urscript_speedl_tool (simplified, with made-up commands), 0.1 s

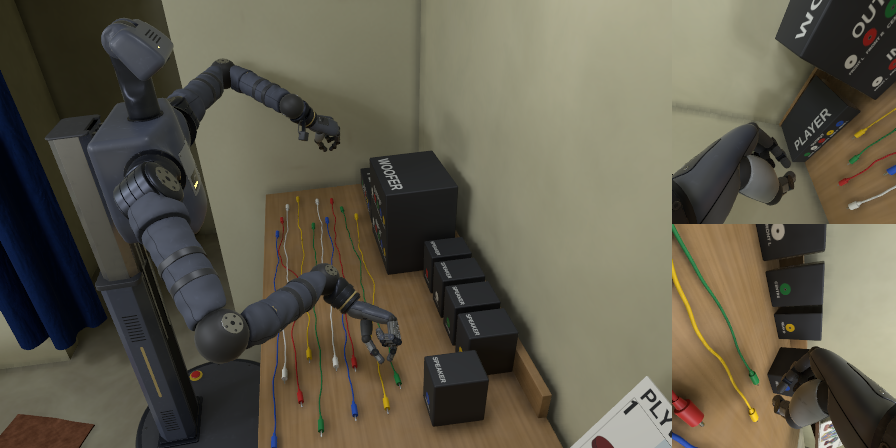R 50 844 784, 14 71 -69, 99 -3 16, 0, tips 16 35 122, 17 55 123, 6 44 73, -10 40 65, -21 39 59. L -72 656 1533, -6 90 44, -99 2 -16, 0, tips 16 -35 122, 17 -55 123, 6 -44 73, -10 -40 65, -21 -39 59. Base. Camera 915, -4 53 85, 100 7 0

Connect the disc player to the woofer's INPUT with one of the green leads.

right: speedl(in_tool([0.017, 0.020, 0.018, 0.00, 0.00, 0.00]), a=5)
right: rq_move(228)
right: set_thumb([0.000, 0.000, 0.000])
right: set_index([0.000, 0.000, 0.000])
right: set_middle([0.000, 0.000, 0.000])
right: set_ring([0.000, 0.000, 0.000])
right: set_little([0.000, 0.000, 0.000])
left: speedl(in_tool([0.098, -0.031, 0.209, 0.03, -0.32, -0.01]), a=5)
left: rq_move(228)
left: set_thumb([0.000, 0.000, 0.000])
left: set_index([0.000, 0.000, 0.000])
left: set_middle([0.000, 0.000, 0.000])
left: set_ring([0.000, 0.000, 0.000])
left: set_little([0.000, 0.000, 0.000])
set_base([0.000, 0.000, 0.00])
